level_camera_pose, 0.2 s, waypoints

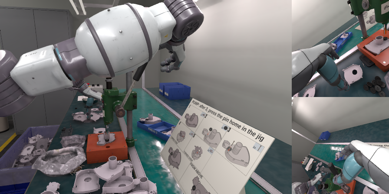R 32 30 712, -64 42 64, 77 36 54, 84, tips 21 6 153, 30 111 155, 5 111 155. L -265 360 1054, 10 99 -2, -99 10 -14, 74, tips 22 6 153, 22 -122 155, 9 -55 93. Base. Camera 1231, 0 23 97, 100 -1 0
R508508428436542564577536554084t500500500i500500500m500500500 L434590513510599498401510486074t500500500i500500500m500500500 B500500500

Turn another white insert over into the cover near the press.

R508507428436542564577536554085 L430587526509600498401509488062t500490500i500506499
